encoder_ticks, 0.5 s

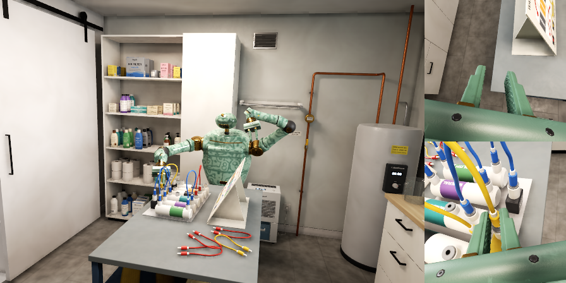R joints 89 46 -70 74 -116 43 -9, 770 -274 114, 79 35 -51, 41 -91 1, 14. L joints 162 49 -85 129 -124 140 13, 371 223 359, 63 21 -75, -6 -95 -31, 28. Torso joints 224. Base. Camera 2199 303 642, -97 -19 -17, -20 98 4
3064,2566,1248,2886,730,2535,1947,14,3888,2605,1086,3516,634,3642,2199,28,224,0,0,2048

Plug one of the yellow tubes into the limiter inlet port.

3041,2560,1248,2875,733,2514,1944,0,3887,2603,1084,3513,633,3641,2198,28,224,0,0,2048
